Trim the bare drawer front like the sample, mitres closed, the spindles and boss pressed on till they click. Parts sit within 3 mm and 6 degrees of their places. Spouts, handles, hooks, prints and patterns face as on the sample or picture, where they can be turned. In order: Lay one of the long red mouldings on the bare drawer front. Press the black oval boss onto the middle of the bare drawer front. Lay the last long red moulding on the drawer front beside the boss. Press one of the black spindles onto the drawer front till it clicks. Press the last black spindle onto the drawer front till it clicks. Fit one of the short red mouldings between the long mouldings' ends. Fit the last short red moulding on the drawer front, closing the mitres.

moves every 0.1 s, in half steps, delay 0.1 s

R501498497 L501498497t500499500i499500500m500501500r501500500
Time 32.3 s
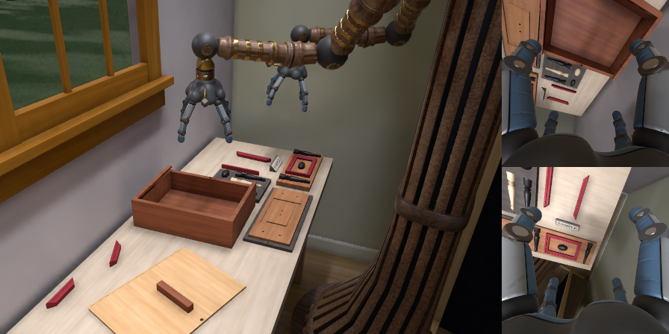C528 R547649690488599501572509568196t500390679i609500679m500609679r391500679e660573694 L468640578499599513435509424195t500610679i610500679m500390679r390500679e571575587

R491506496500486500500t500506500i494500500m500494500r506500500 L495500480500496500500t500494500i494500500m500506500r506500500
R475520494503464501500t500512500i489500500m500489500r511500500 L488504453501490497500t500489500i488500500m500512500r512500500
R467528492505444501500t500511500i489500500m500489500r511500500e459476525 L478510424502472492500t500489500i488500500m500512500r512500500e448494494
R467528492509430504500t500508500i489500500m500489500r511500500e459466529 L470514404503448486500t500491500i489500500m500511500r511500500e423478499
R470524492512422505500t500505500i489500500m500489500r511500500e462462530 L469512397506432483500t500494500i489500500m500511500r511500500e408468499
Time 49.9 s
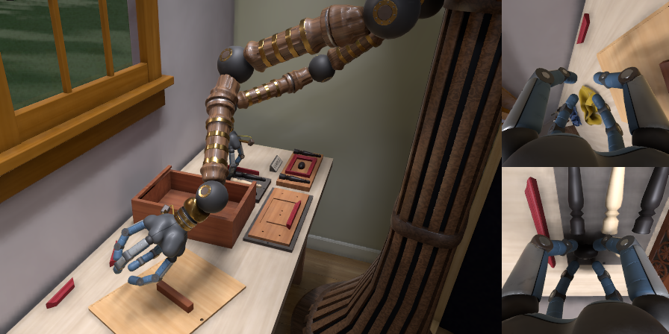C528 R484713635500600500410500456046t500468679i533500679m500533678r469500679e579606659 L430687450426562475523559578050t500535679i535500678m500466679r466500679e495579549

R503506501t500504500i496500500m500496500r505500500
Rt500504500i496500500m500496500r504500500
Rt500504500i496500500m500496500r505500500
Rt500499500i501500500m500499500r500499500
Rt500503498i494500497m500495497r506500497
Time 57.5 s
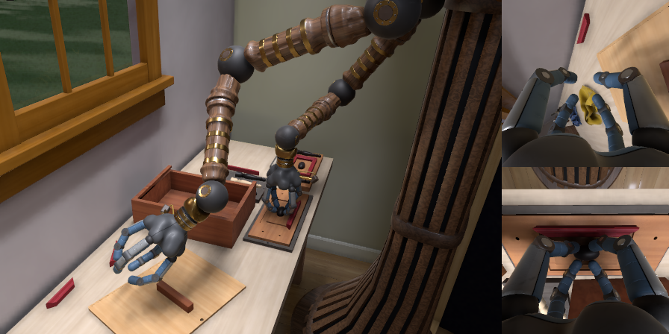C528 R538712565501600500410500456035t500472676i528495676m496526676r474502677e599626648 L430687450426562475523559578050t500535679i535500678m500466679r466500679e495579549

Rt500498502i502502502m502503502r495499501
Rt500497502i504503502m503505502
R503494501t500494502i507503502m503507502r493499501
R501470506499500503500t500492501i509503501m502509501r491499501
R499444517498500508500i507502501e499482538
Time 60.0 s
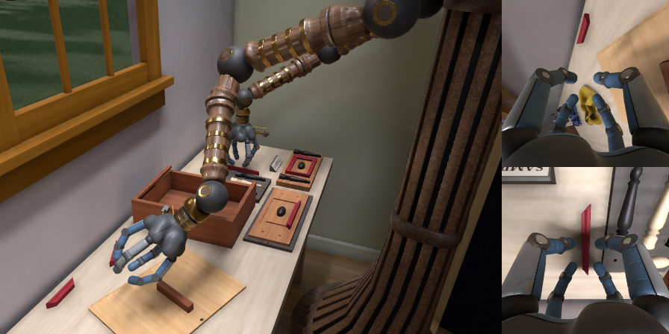C528 R499709653500600500410500455058t500461679i538500679m500538679r461500679e589593683 L430687450426562475523559578050t500535679i535500678m500466679r466500679e495579549

hold
hold
R502512499500502500500t500503500i497500500m500497500r503500500
R503524498t500505500i496500500m500496500r504500500
R503530498t500505500i496500500m500496500r504500500
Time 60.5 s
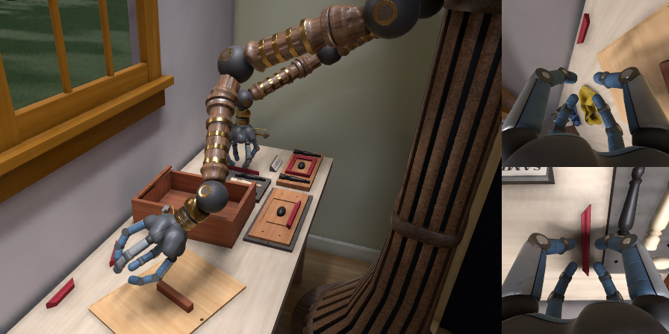C528 R499712653500600500410500456053t500464679i536500679m500536679r463500679e588594682 L430687450426562475523559578050t500535679i535500678m500466679r466500679e495579549

R503530501t500505500i496500500m500495500r505500500e486510480
R504524500t500505500i496500500m500496500r505500500
R503516501t500505500i496500500m500495500r505500500
R503508498t500505500i495500500m500495500r505500500
Rt500505500i495500500m500495500r505500500
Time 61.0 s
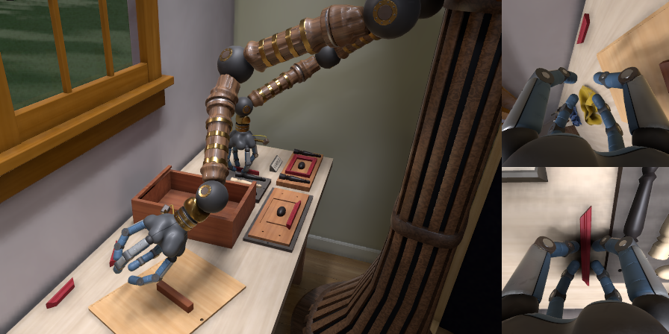C528 R499718653500600500410500456038t500472679i530500679m500530679r470500679e587596679 L430687450426562475523559578050t500535679i535500678m500466679r466500679e495579549

R503498501t500505500i495500500m500495500r505500500
Rt500505500i495500500m500495500r505500500
Rt500505500i495500500m500495500r505500500
Rt500499500i500499500m500499500r505500500
Rt500503498i496499498m500496498r504500498
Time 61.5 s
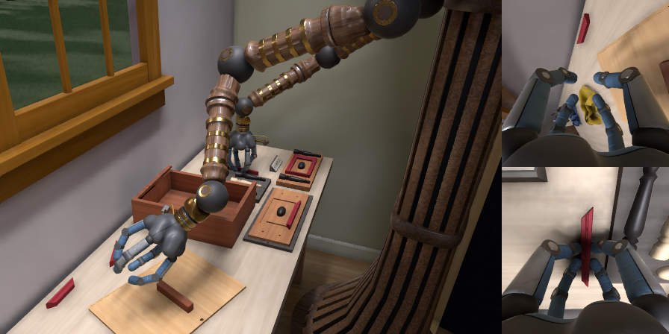C528 R500718653500600500410500456029t500477680i526501680m500525680r476500680e587596679 L430687450426562475523559578050t500535679i535500678m500466679r466500679e495579549

R503498501i495499497m499495497
R503492501t500504498
R503468498r502501498
R509442495501502502500m499497499
R526422482502510508500r503502499e531474544
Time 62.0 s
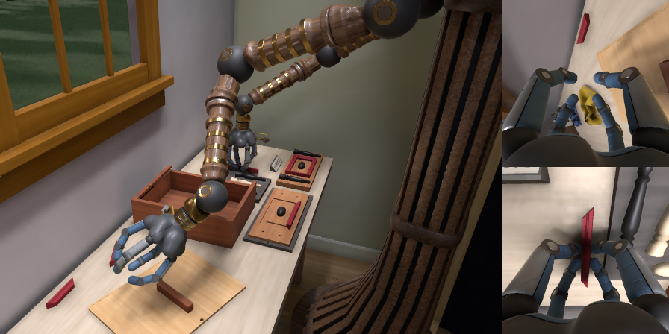C528 R500712653499600500410499457027t500478679i525501678m501524678r476499678e589594683 L430687450426562475523559578050t500535679i535500678m500466679r466500679e495579549

R545416466503518512500i496498499r503502499e550478552
R564432450501534513500
R582458435498550515500
R592478424495558515500
R596490419492560514500i496497498m498497498e596568485
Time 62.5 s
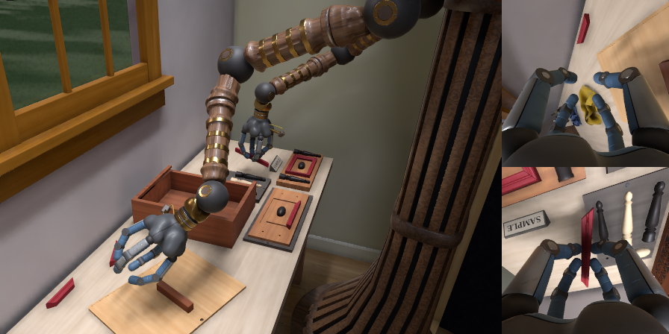C528 R518696639486599503401486491027t500478678i525501679m501524679r477499678e611598692 L431687450425562475523559578050t500535679i535500678m500466679r466500679e495579549

R589500412488562512500e587574467
R580506404486562508500e575582446
R559508393485562502500e550586424
R534510385484562496500
R508510381485560490500
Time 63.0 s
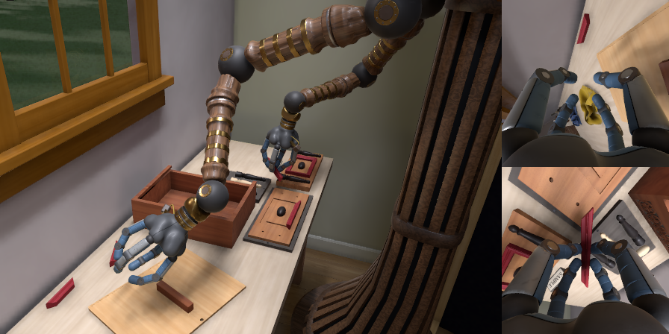C528 R535698608483599500418486555027t500478678i525501679m501524678r477499678e629620676 L431686450425562475522559578050t500535679i535500678m500466679r466500679e495579549

R488504382488558488500
R480500393492554486500
R483502412496544489500i496497498r503503499e466546388
R484502426497536490500
R485504432499530491500e473526404
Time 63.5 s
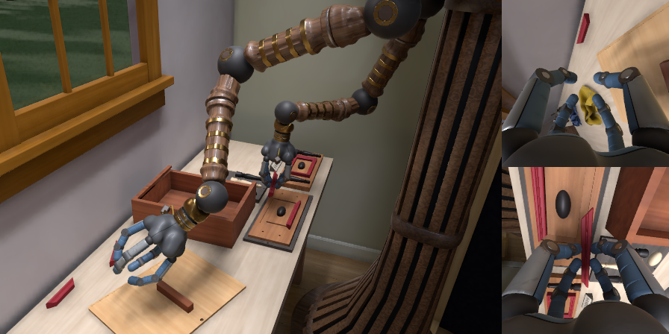C528 R531699584494600499446498584027t500478678i525501679m501524678r477500679e622636643 L430687450426562475523559578050t500535679i535500678m500466679r466500679e495579549

R488514437500520493500
R489524442501510495500e453496465
R487526447501506497500e437482496
R488528465500502500500e454484504
R494530485e481494500
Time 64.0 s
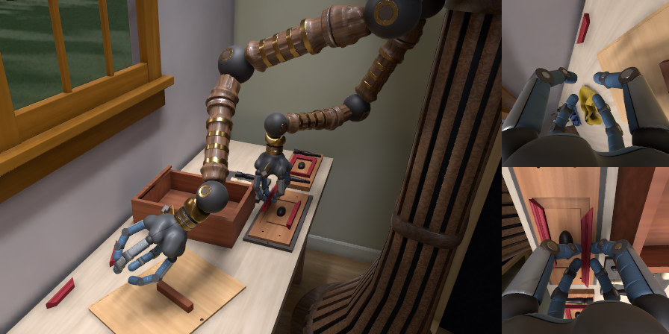C528 R528705569501600501456500590027t500478678i525501679m501524678r477500679e610636633 L430687450426562475523559578050t500535679i535500678m500466679r466500679e495579549

R500520496
hold
hold
R501498502
hold
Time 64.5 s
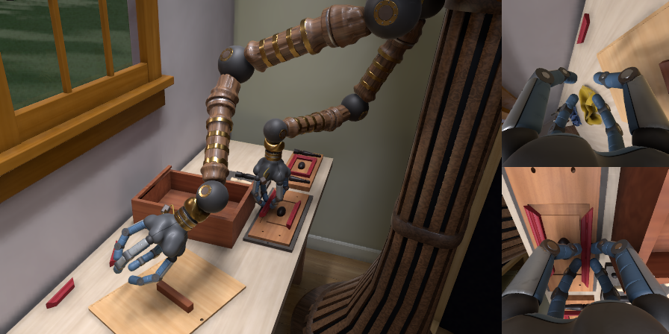C528 R527708569500600500456500590027t500478678i525501679m501524678r477500679e610636632 L430687450425562475523559578050t500535679i535500678m500466679r466500679e495579549

hold
hold
hold
R506508499503498510500
R509518495504496519500
R508520493504496514500
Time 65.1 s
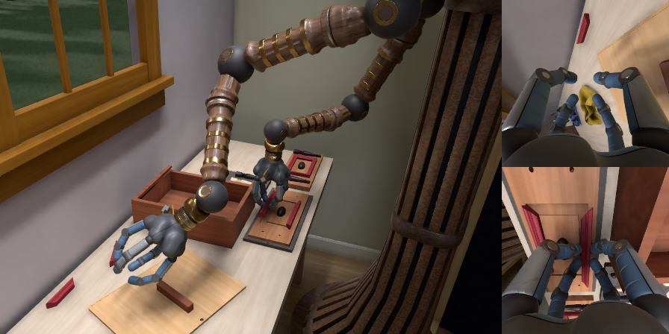C528 R528710568495600501455497589027t500478678i525501679m501524678r477500679e614637632 L430687450426562475523559578050t500535679i535500678m500466679r466500679e495579549

R503516498
R503512501501500502500
R503508501
R504504500499500498500
R507504500498500497500
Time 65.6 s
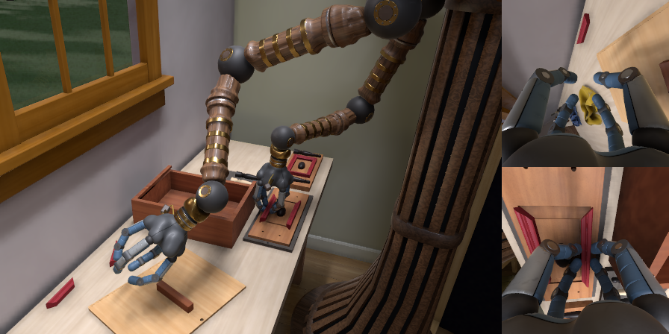C528 R528713568491600502454494589027t500478678i525501679m501524678r477500678e615638631 L430687450426562475523559578050t500535679i535500678m500466679r466500679e495579549

R507502500498500497500
hold
R504502500
hold
Rt500501500i497498498m497497499r501501499
R501504502498500492500i499499500m499499500r501500500
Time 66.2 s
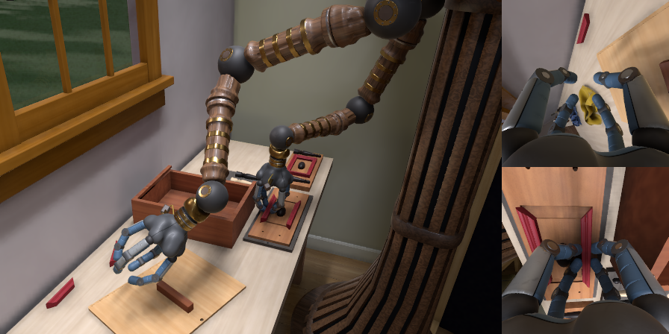C528 R528713568493600501454496589027t500478678i525501679m501525678r477501678e615638631 L430687450426562475523559578050t500535679i535500678m500466679r466500679e495579549

R499504503496500486500t500499500i501500500m500501500r499500500
R501504502497500490500t500498500i501499500m500501500r499500500
R503502501t500497500i502499500m500502500r498501500
Rt500497500i503499500m500503500r497501500
Rt500493500i507499500m500507500r493501500
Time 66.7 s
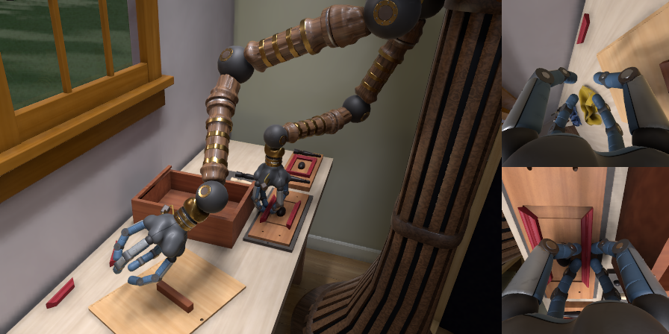C528 R528714568500600499454501589031t500476678i526501678m501526678r476500678e612637631 L430687450426562475523559578050t500535679i535500678m500466679r466500679e495579549

R504498502t500490501i509499501m499510501r490500501
R504496502t500490501i509499501m499510501r490500501
R501490502t500495501i504499501m499506501r495499501
R501486502t500501500i499499500m499501500r500499500
R503488501t500502500m499497500
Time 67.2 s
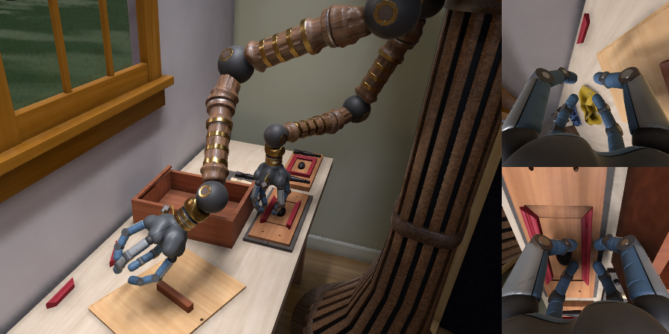C528 R528712568500600499454501589050t500466679i534500679m500536679r466500679e612637631 L430687450426562475523559578050t500535679i535500678m500466679r466500679e495579549

Ri498500500m500497500
hold
hold
R504472507499500503500t500498500i501500500m500501500r498500500e500496512
R507446516499498505500e509498523
